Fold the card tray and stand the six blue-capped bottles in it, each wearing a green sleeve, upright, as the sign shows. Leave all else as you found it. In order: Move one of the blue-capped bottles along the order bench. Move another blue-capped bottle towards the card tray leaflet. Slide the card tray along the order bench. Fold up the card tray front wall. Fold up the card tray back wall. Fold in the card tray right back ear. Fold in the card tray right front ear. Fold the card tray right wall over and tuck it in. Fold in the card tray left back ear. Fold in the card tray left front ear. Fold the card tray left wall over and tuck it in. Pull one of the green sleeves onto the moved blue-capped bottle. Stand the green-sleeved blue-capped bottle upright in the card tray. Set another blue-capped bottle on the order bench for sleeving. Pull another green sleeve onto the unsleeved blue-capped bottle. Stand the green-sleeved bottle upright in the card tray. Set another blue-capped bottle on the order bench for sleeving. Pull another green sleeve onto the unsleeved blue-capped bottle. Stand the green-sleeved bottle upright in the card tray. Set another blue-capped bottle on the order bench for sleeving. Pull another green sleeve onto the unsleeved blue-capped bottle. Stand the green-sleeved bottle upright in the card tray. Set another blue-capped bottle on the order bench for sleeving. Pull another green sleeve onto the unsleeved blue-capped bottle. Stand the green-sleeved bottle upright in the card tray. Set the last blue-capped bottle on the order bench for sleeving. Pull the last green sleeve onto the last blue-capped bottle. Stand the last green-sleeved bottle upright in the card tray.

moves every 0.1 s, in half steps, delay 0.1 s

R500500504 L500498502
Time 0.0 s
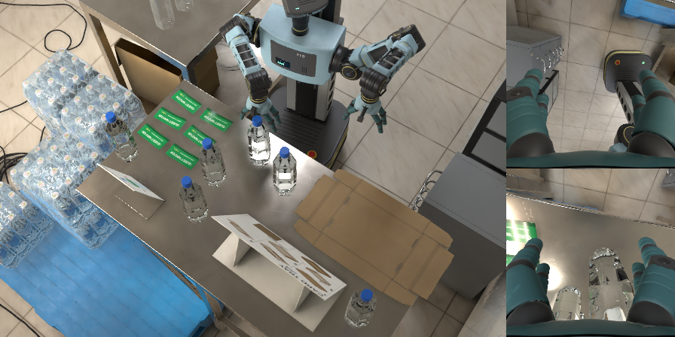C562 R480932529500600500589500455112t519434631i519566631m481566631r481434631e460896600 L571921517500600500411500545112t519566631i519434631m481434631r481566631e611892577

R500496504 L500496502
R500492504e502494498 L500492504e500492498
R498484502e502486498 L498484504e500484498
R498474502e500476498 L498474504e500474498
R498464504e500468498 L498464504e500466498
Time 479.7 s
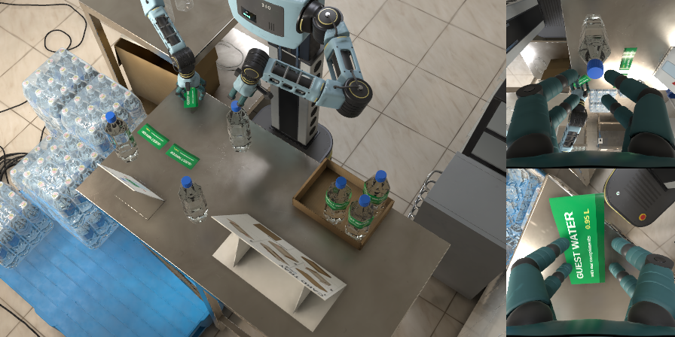C562 R412961580500600501600500491050t519467631i519533631m481533631r481466631e381875642 L466881519475595518439500420030t519524631i519477631m481477630r481523631e551851492

R514500492500592500500
R528500480500558500500t499500499
R544500468
R552500462
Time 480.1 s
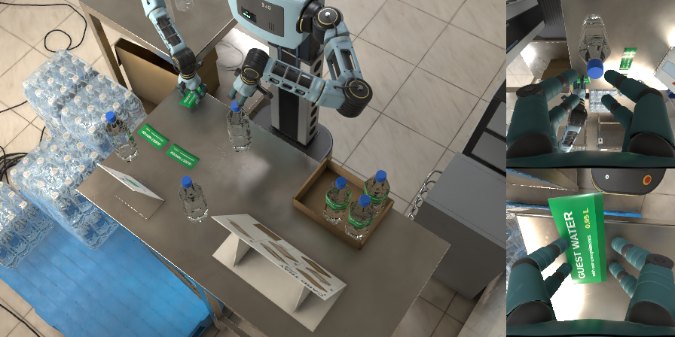C562 R414961579500600500582501443050t519467631i519533631m481533631r481466631e382878642 L466881519475595518439500420030t519524631i519477631m481477630r481523631e551851492

R554500460
R556500458t501500501
R556500458m500501500
R556500458
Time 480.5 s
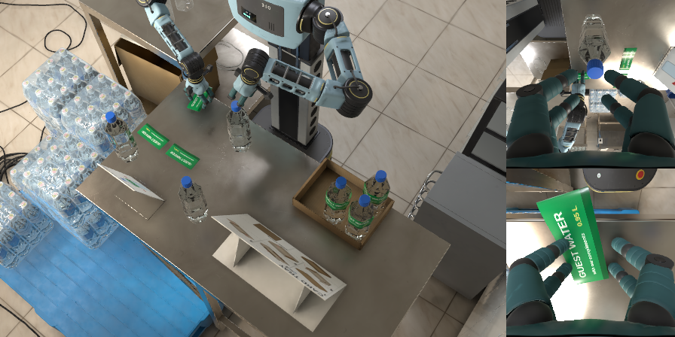C562 R423961572500600500579501439050t518467631i519533631m481532631r481466631e385884633 L467881519475595518439500420030t519524631i519477631m481477630r481523631e551851492

R556500458e518526442
R556500460
R544500468
Rt499498499i500502500m500504500r500498500
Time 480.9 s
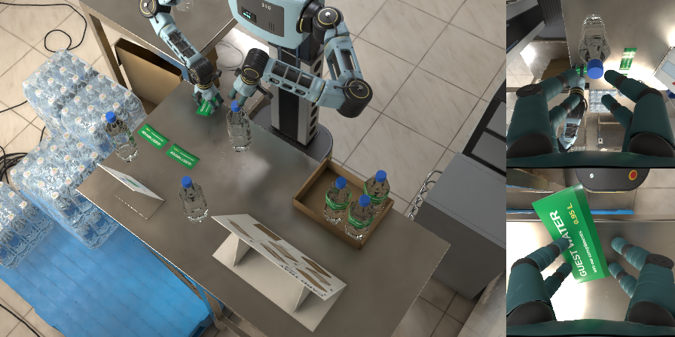C562 R431961565499600501579501439050t519467631i519533631m481532631r481466631e388888624 L467881519475595518439500420030t519524631i519477631m481477630r481523631e551851492

R514486492
R506464498t500498500m500504500
R502446500m500501500
R500436502t500502500i500498500m500498500r500502500
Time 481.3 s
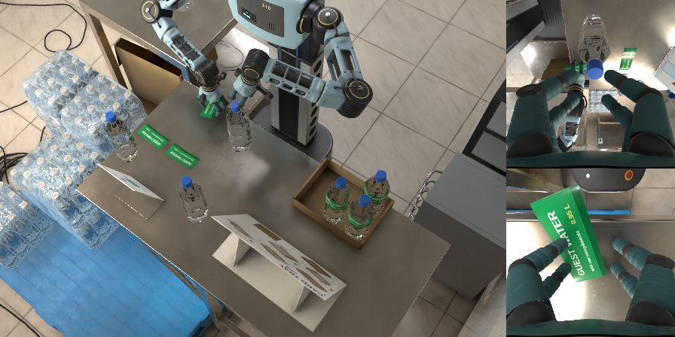C562 R434959563500600500579501439053t518465631i519534631m481536631r481465631e389889623 L467881519475595518439500420030t519524631i519477631m481477630r481523631e551851492

R504438508500470500500t500505500i500495500m500495500r500505500
R512446516500426500500t500505500
R518456522500388500500t500505500i500495500m500495500r500505500
R520462526500366500500t500501500i500499500m500498500r500501500
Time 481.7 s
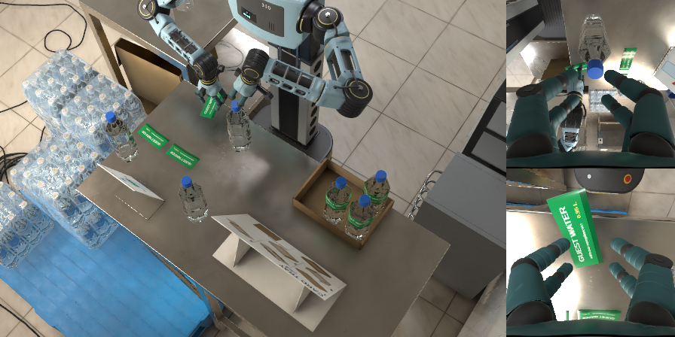C562 R434950564500600500586500450046t518469631i519531631m481533631r481468631e386885623 L467881519475595518439500420030t519524631i519477631m481477630r481523631e551851492

R522464528502358500500t500502500i500496500m500496500r500504500
R522462530502354500500t500501500i500499500m500499500r500501500
R522462530502352500500t500502500i500497500m500497500r500503500
R520464528500354500500t500501500i500499500m500499500r500501500e482458484
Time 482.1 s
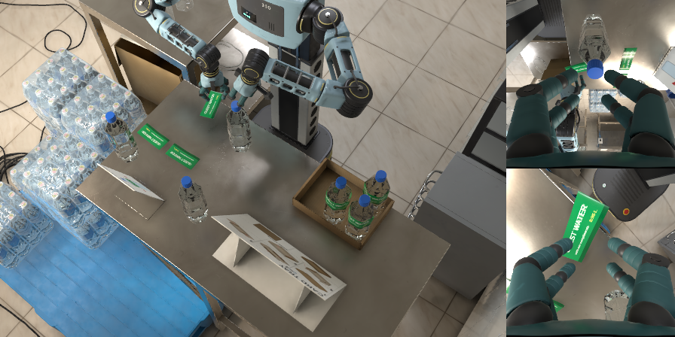C562 R437944568500600500598500520041t518471631i519528631m481529631r481471631e383880621 L467881519475595518439500420030t519524631i519477631m481477630r481523631e551851492

R516472522500384500500i500500501
R510482516500428500500i500501500
R506492508502466500500
hold
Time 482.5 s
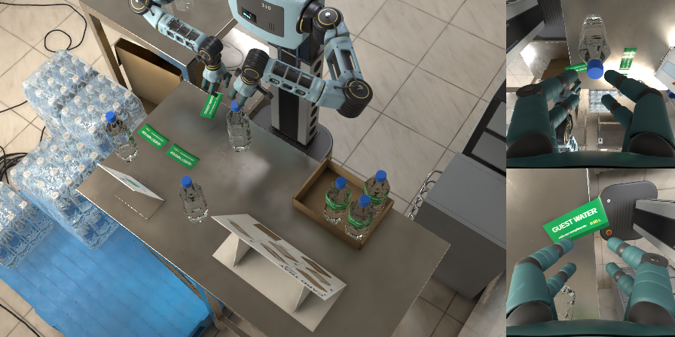C562 R440939571500600499565501576040t518472631i519528631m481528631r481472631e381875619 L467881519475595518439500420030t519524631i519477631m481477630r481523631e551851492

hold
hold
R512518516480500516500t500502500i500498500m500498500r500502500
R524534530460500534500t500505500i500495500m500495500r500505500
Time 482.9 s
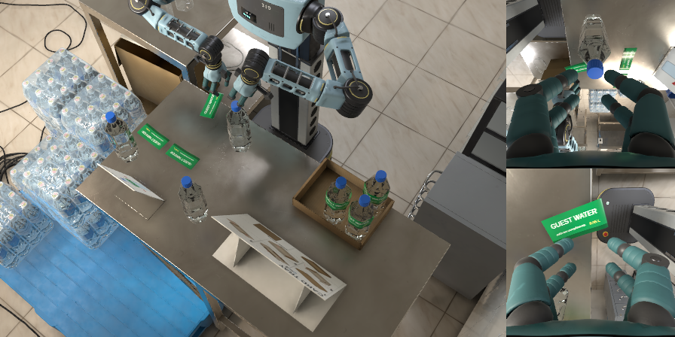C562 R440939571500600500561500579040t518472631i519528631m481528631r481472631e381874619 L467881519475595518439500420030t519524631i519477631m481477630r481523631e551851492

R536548544442500546500m500495500
R544550546434500550500t500505500i500495500m500495500r500505500
R546552546430500550500t500505500i500495500m500495500r500505500
R544550544428498550500t500501500i500498500m500498500r500502500e582608504
